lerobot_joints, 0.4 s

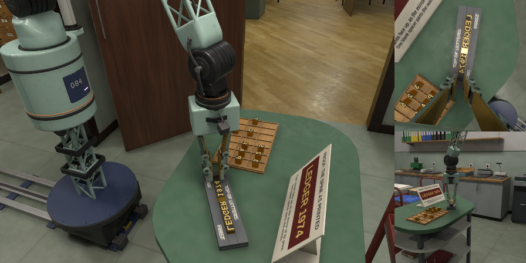R joints 17 58 94 0 27 -137, 826 -246 49, 0 0 -100, -87 -50 0, 19. Torso joints 248. Camera 1049 -858 647, -33 75 -57, 93 37 -6
{"j1.pos": 17.2, "j2.pos": 57.9, "j3.pos": 94.5, "j4.pos": -0.1, "j5.pos": 27.5, "j6.pos": -137.2, "grip.pos": 11, "t1.pos": 248.5}

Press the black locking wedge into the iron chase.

{"j1.pos": 17.2, "j2.pos": 57.7, "j3.pos": 94.4, "j4.pos": -0.1, "j5.pos": 27.8, "j6.pos": -137.3, "grip.pos": 17, "t1.pos": 248.7}
